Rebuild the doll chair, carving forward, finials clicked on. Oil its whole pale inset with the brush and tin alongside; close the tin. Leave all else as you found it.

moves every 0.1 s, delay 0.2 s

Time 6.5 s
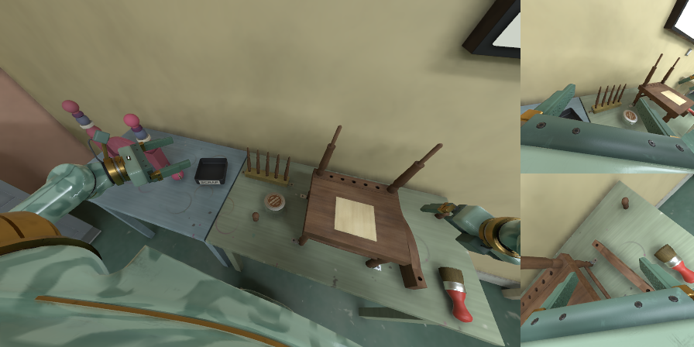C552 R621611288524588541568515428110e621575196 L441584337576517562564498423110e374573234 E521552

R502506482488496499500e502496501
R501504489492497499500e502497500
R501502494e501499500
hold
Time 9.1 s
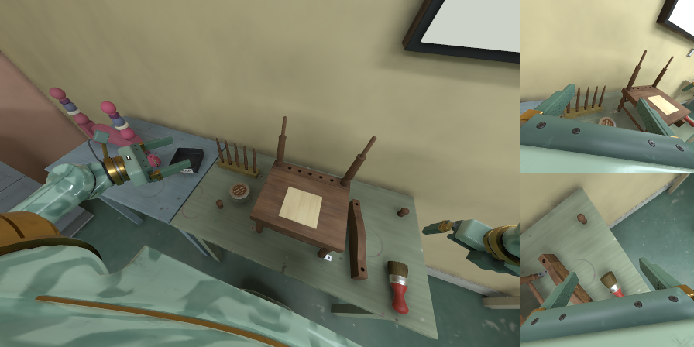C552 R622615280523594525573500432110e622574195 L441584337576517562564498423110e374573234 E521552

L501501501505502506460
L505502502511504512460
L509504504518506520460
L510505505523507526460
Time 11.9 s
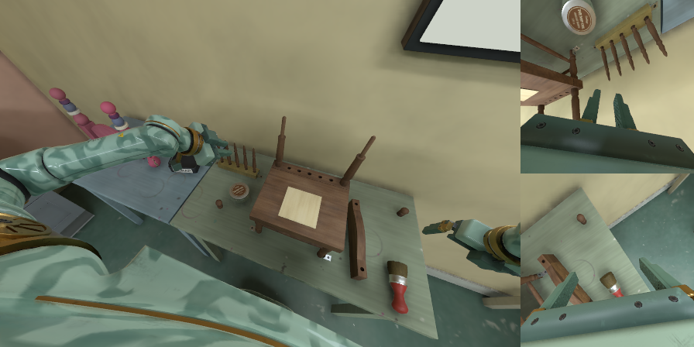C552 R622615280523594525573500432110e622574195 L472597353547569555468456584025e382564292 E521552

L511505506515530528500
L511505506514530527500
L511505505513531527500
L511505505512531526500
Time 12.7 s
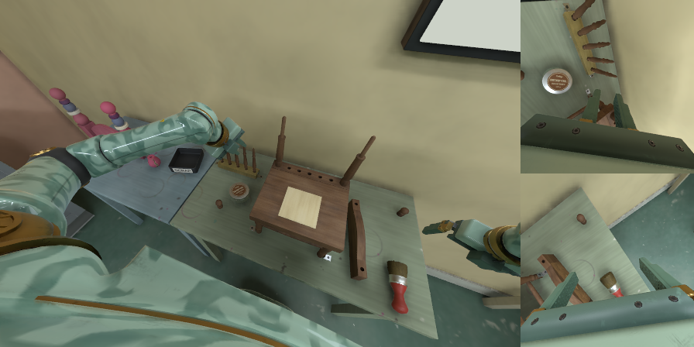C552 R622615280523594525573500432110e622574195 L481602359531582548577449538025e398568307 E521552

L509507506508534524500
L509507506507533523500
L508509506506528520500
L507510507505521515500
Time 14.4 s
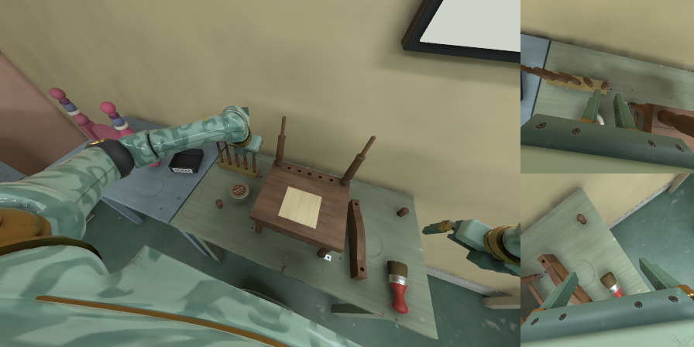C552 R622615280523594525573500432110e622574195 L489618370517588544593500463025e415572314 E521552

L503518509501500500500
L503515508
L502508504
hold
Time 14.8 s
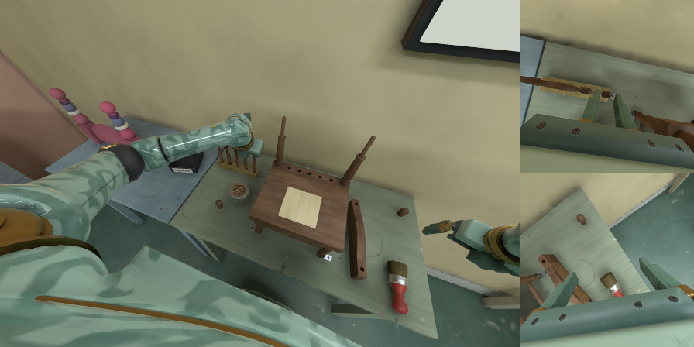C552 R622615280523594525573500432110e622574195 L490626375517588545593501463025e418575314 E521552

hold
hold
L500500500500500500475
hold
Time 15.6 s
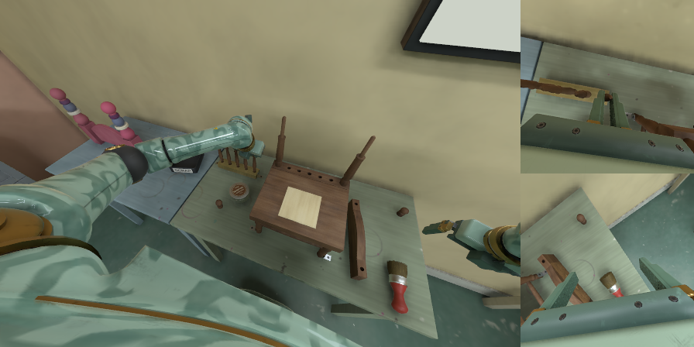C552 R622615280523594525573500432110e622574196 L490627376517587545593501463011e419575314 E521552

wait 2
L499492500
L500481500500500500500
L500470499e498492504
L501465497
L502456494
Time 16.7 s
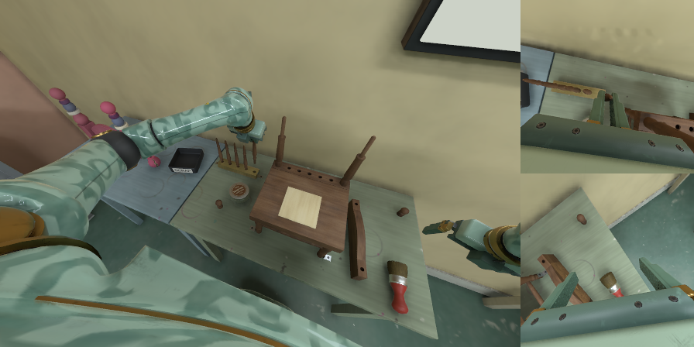C552 R622615280523594525573500432110e622573195 L492600372517587546593500463011e417565318 E521552

L513457472500503501500
L519471462499505500500
L524485455499506500500
L530495454499507500500
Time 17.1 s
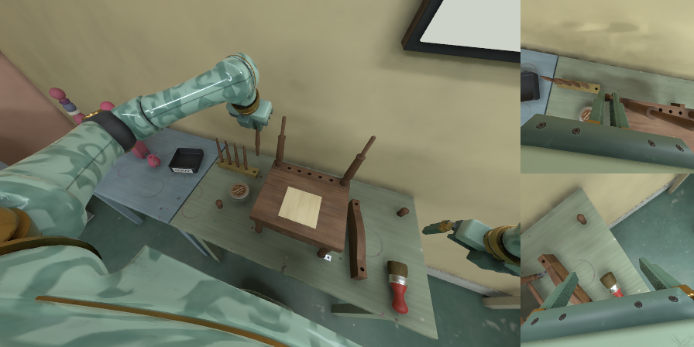C552 R622615280523594525573500432110e622574195 L497582360519587545591501460011e419556322 E521552

L536498458500507500500
L544499466500506500500
L549500472499505500500e547500505
L551500476499505500500e550501502
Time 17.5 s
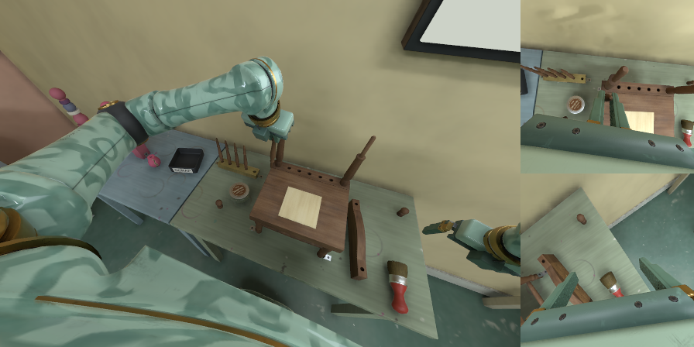C552 R622615280523594525573500432110e622574195 L513581343523587543587501451011e431554325 E521552

L551500478500505500500e550500499
L551499480501504499500e550499496
L552499483500504499500e549500492
L551500492500504499500
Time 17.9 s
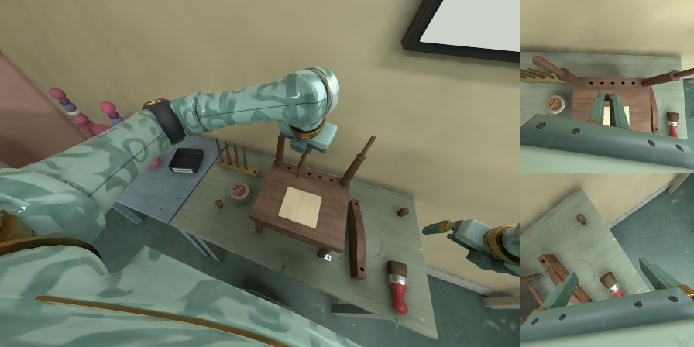C552 R622615280523594525573500432110e622573195 L534581334525588541584502446011e453554325 E521552

L549501502500503499500
L538502512
L525503516
L512506512
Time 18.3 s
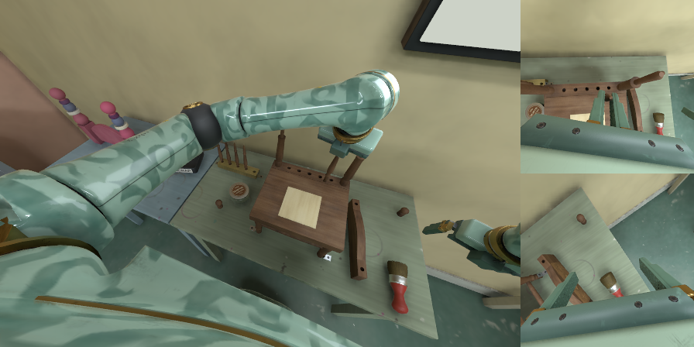C552 R622615280523594525573500432110e622573195 L554582334526588539582501442011e471554320 E521552

L504507506
L500505502
hold
L500500500
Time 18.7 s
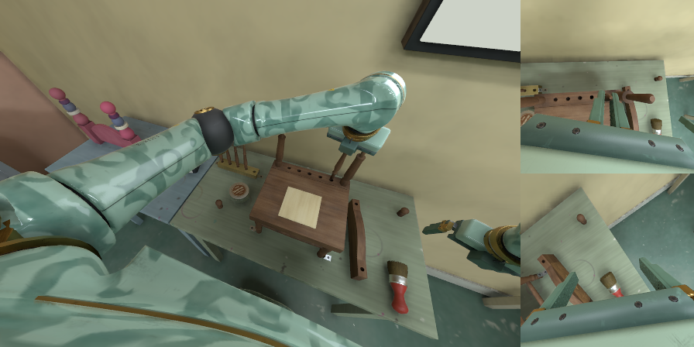C552 R622615280523594525573500432110e622573195 L558584337527588540582501442011e473555319 E521552

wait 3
L499501500
L500503500500499500500
L500505500500499499500
L500505499
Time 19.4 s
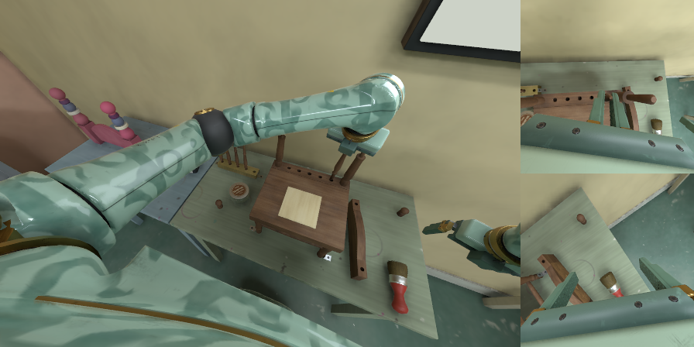C552 R622615280523594525573500432110e622573195 L558585337527588540582501442011e473555318 E521552

L500505499
L500505500
L500507500
L500509500
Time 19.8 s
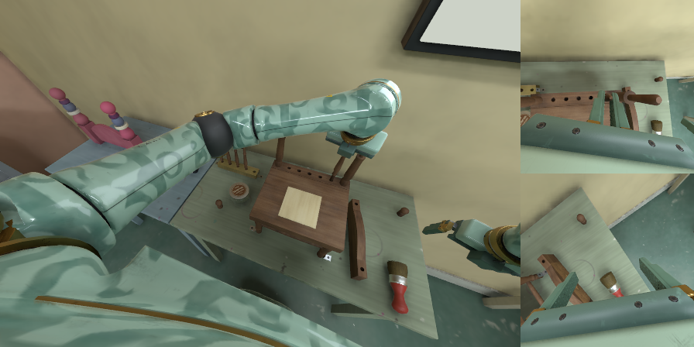C552 R622615280523594525573500432110e622573196 L558586337528587540582500443011e473557318 E521552

L500511500
L500512501
L500508501
L500508500
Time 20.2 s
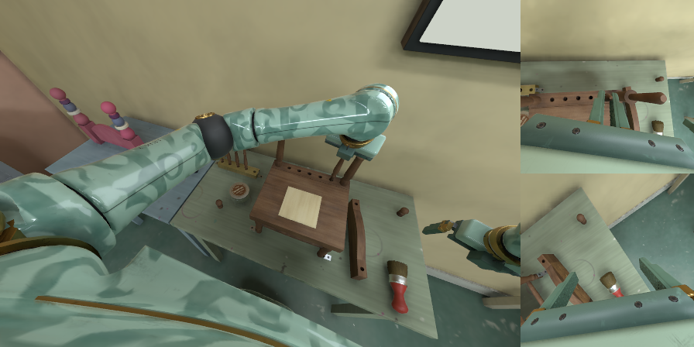C552 R622615280523594525573500432110e622573195 L558589337528587540582500443011e473558318 E521552

L500508500
L500509500
L500509500
L500508500
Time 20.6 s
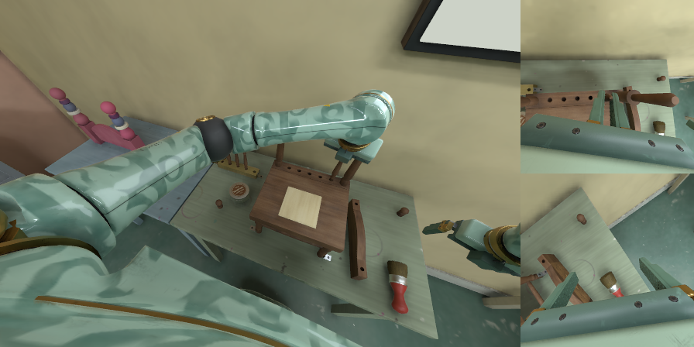C552 R622615280523594525573500432110e622573195 L558591337528587540582500443011e473559318 E521552

L500509500
L500511500
L500514501
L500516501
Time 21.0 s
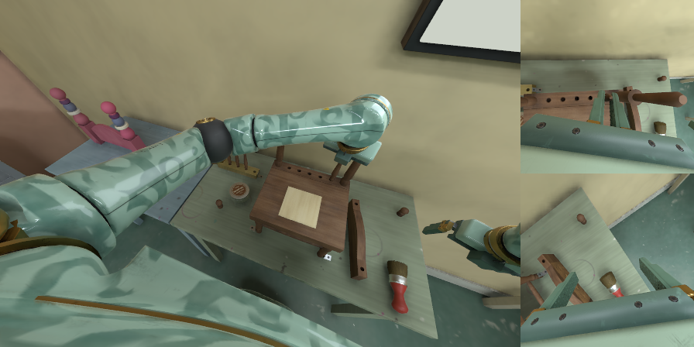C552 R622615280523594525573500432110e622574196 L558592338528587541582500443011e473560318 E521552

L500518501
hold
hold
L500510501499500501510
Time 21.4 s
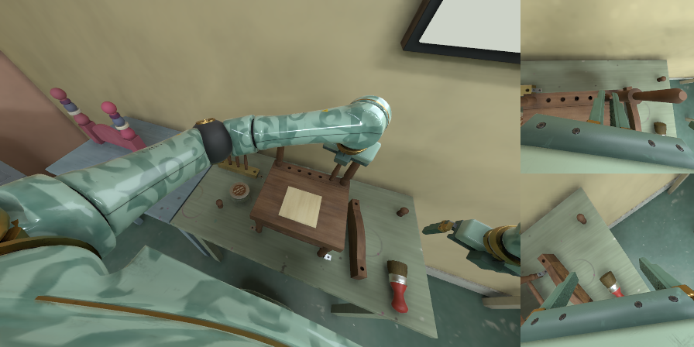C552 R622615280524594526573500432110e622574196 L558592338529586542582500443011e472560318 E521552

L499501499500500500508
L497488495
L492480485
L489481477
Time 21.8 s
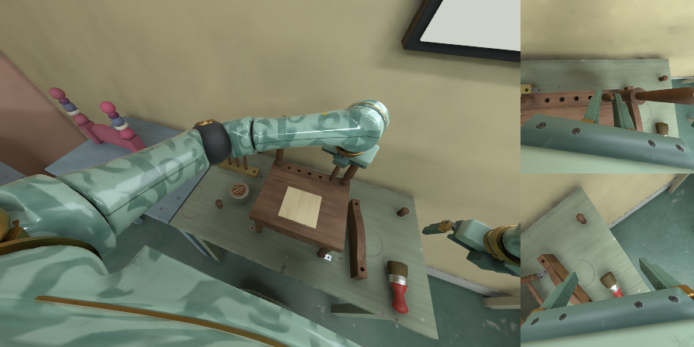C552 R622615280523594525573500432110e621573195 L557592336528586542582500443019e471560317 E521552

L485484474
L472491482
L458498493e465503510
L449503507e454508510
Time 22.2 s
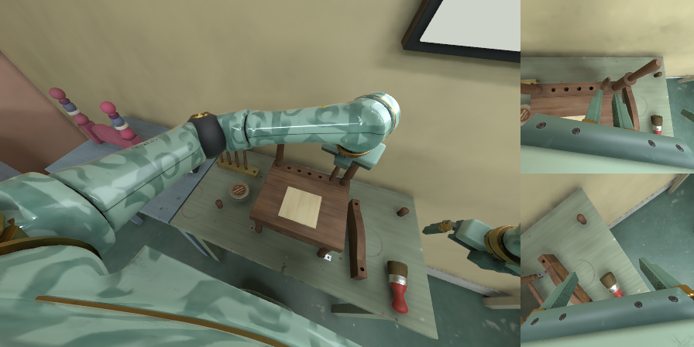C552 R622615280523594525573500432110e622573195 L552585327529586542582500443019e466557321 E521552

L447505517e448508508
L448507521e445508504
L448507521e445507500
L447507521e444506496
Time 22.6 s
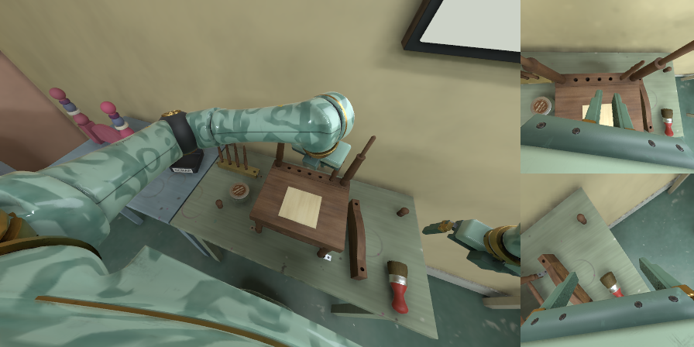C552 R622615280523594525573500432110e622573195 L531586331529586542582500443019e445561324 E521552

L448507521e445505492
L451510524499498501500e449504488
L454514526499497501506e455504485
L458520530499495501500e463505485
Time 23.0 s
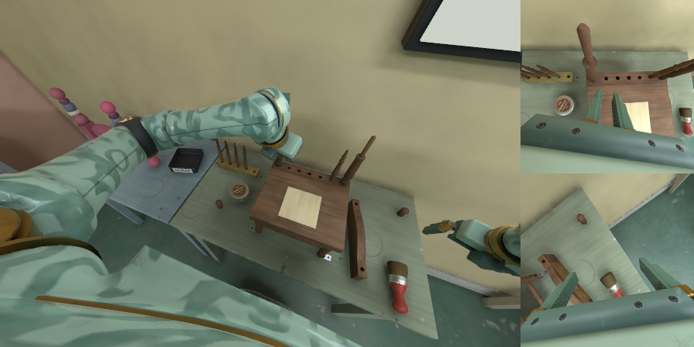C552 R622615280523594525573500432110e622573195 L509589340529586542582500443019e422563321 E521552

L463525534498492501500e472506487
L469529537497490502500e484507490
L474531538497489502500
L477533538497489502500
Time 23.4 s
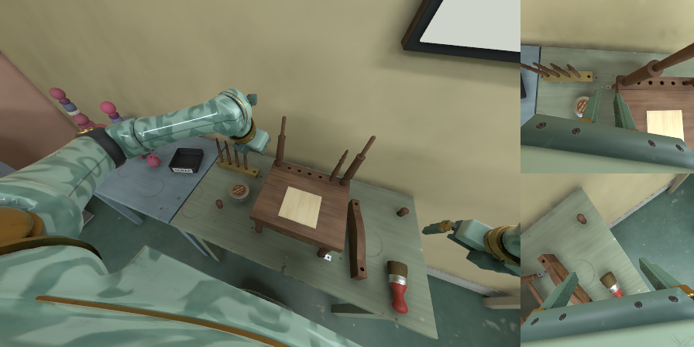C552 R622615280523594525573500432110e622573195 L492599354524588542587500451025e410565315 E521552

L478534537498489502500
L483531532498491502500
L488528525499493501500
L494524519499495500500
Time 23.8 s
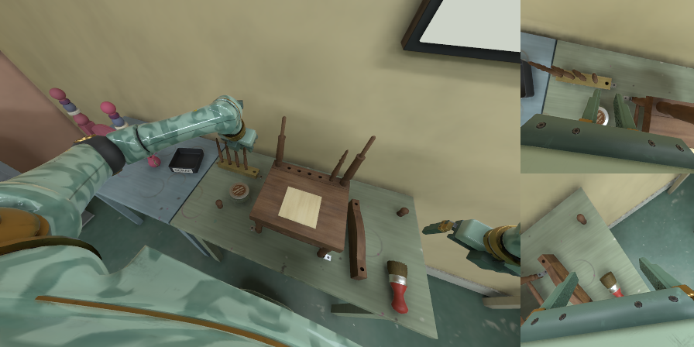C552 R622615280523594525573500432110e622574195 L482613370515590541594500465025e411569314 E521552

L499522513
L502520510
L503518507
L502510504
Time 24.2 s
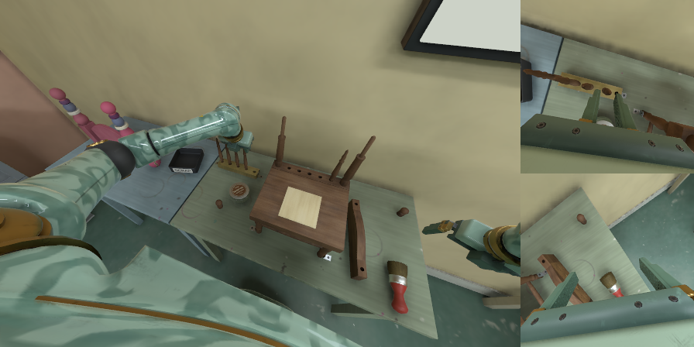C552 R622615280523594525573500432110e622574195 L479623378512591539595500470025e414573314 E521552

L501503501
hold
hold
L500499500500499500475
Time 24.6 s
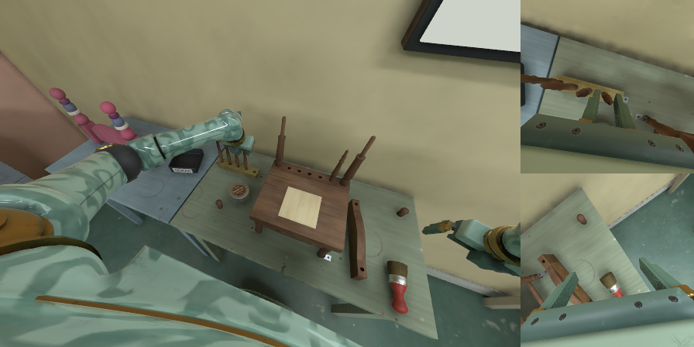C552 R622615280523594525573500432110e622574195 L480627379512591540595500470025e416574314 E521552

hold
hold
hold
hold
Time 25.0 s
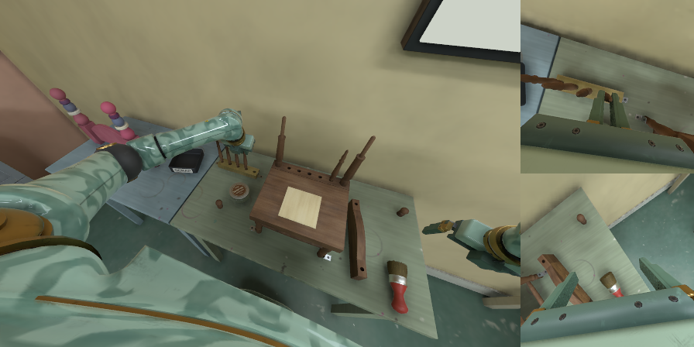C552 R622615280523594525573500432110e622574195 L480627379512591540596500471011e416574314 E521552

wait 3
L500492500
L500481500
L500470499
L501465496
L504458493
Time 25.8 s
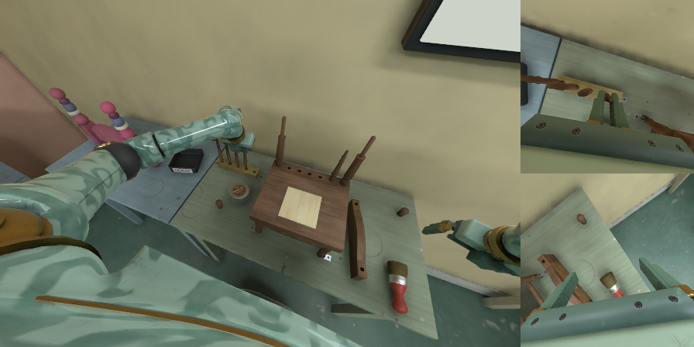C552 R622615280523594525573500432110e622574195 L480622379512591540596500471011e415571315 E521552

L506452490
L507448488
L509448486500501501500
L513452480500502501500
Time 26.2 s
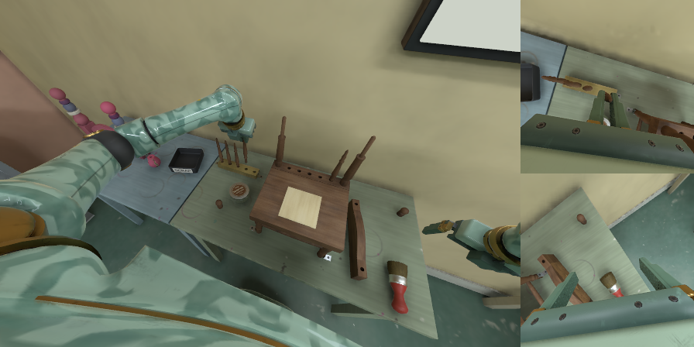C552 R622615280523594525573500432110e622574195 L482603376512591540596500471011e414563318 E521552

L519458473500503500500
L525470465499504500500
L530482460499506500500
L533492457499507500500
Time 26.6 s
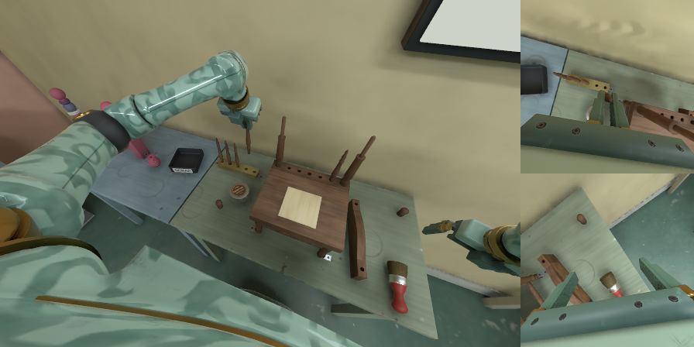C552 R622615280523594525573500432110e622574195 L489584367513591540595500468011e417555322 E521552

L535498457499508499500
L539500461499508499500
L543500466499507500500
L548500472500507500500e545501505
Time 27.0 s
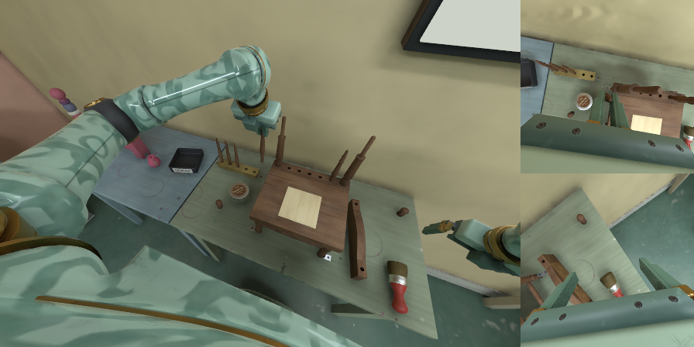C552 R622615280523594525573500432110e622574195 L503581349518591538591500458011e426553325 E521552

L550499476500507500500e548503502
L551500479500507499500
L551499483500506499500
L550500494500505499500
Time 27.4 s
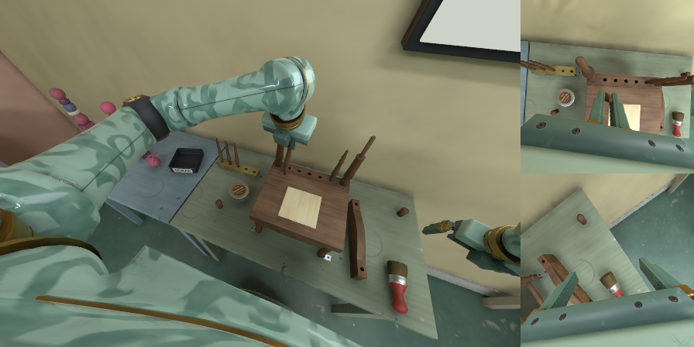C552 R622615280523594525573500432110e622574195 L524581338521591535586500449011e446553326 E521552

L547501505501504499500
L536503514
L524503517
L512505512
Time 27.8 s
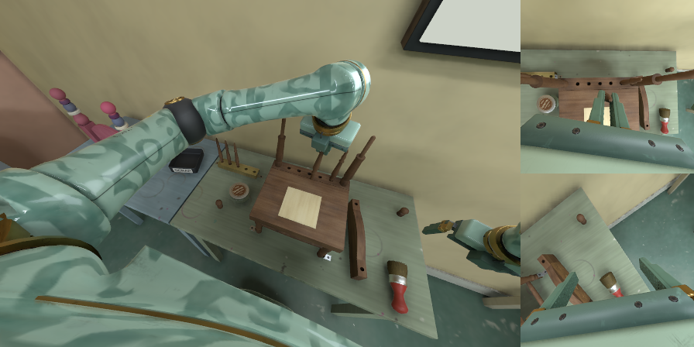C552 R622615280523594525573500432110e622574195 L544582336523591534583500444011e464553323 E521552

L504507506
L500505502
L499502501500500500500
hold
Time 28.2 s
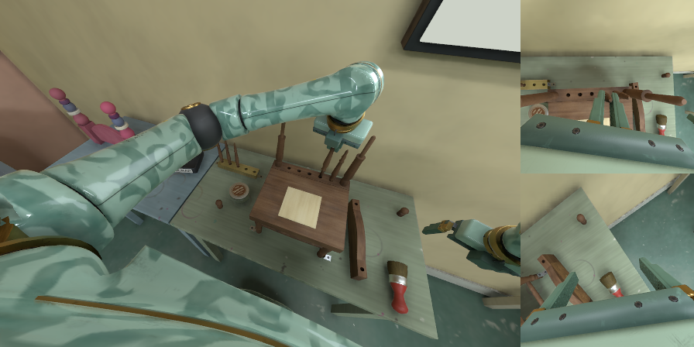C552 R622615280523594525573500432110e622574195 L549584341524591534583500443011e467555321 E521552

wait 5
L499499500
hold
hold
hold
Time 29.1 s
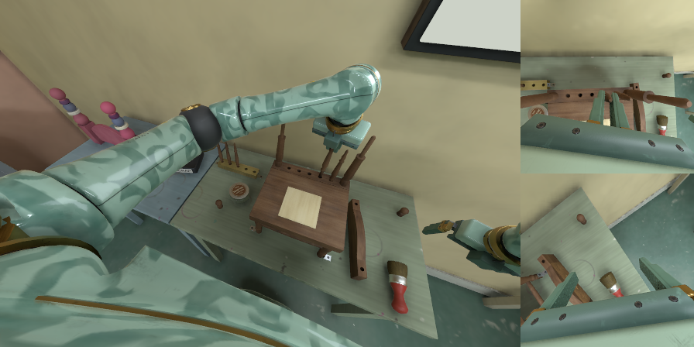C552 R622615280523594525573500432110e622574195 L549585341524591534582500443011e467555321 E521552

L500500499
L500503498500501500500
L500505498
L500505499
L500505500
L500505500
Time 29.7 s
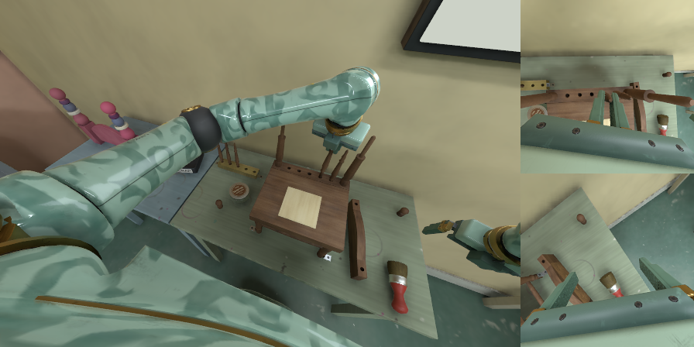C552 R622615280523594525573500432110e622574195 L549586340524591534582500443011e466556321 E521552

L500507499
L500507499
L500507500
L500508500
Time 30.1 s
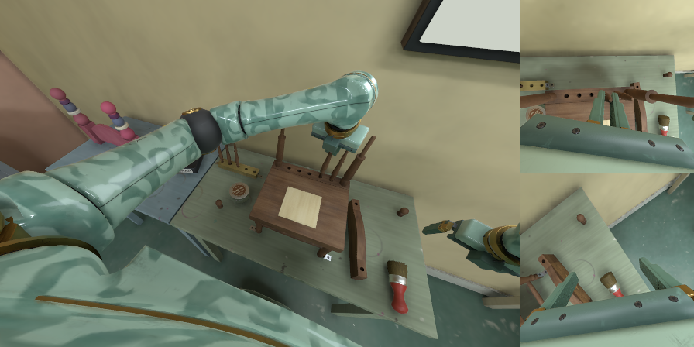C552 R622615280523594525573500432110e622574195 L549588341524591535582500443011e466557321 E521552

L500508499
L500508499
L500507500
L500507500
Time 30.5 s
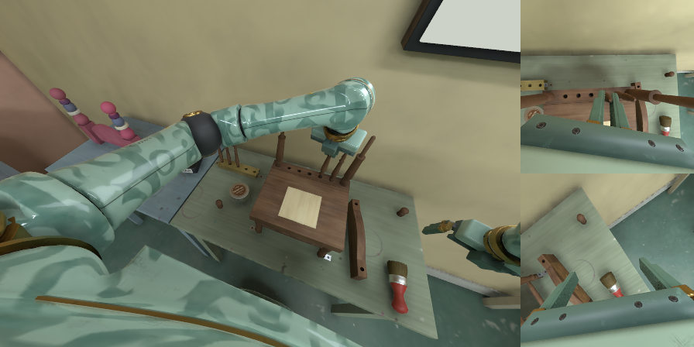C552 R622615280523594525573500432110e622574195 L549590341524591535582500443011e466558321 E521552

L499507499
L499508499
L500509499
L500511500
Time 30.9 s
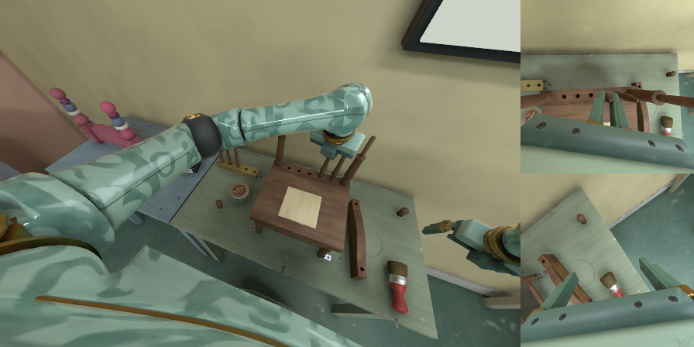C552 R622615280523594525573500432110e622574196 L549592341524591535582500443011e466560320 E521552

L500513500
L500516501
L500517501
hold
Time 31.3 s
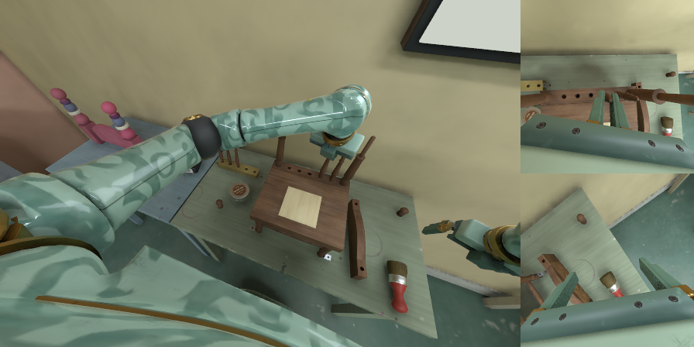C552 R622615280523594525573500432110e622574196 L549592341524590536582500443011e466560321 E521552

hold
L500509500499500501510
L499501499500500500508
L497486495
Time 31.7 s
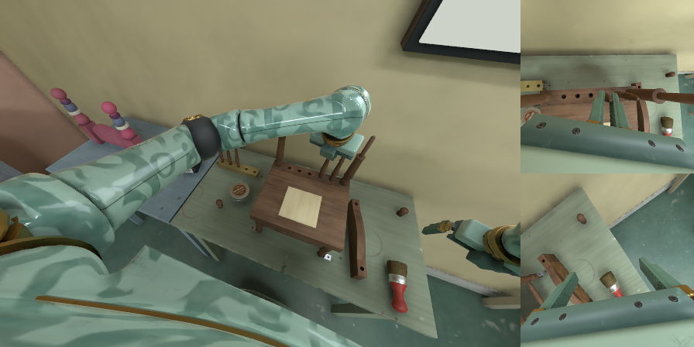C552 R622615280523594525573500432110e622574196 L549593341525590536582500443014e466561321 E521552

L492479486
L489481478e495493503
L486484475
L474491481
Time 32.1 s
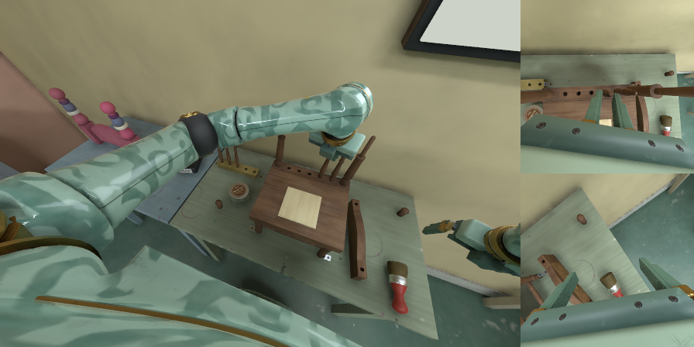C552 R622615280523594525573500432110e622573196 L547588336525590536582500443019e464558322 E521552

L459499491
L450505505
L448507515
L448507520e447510499
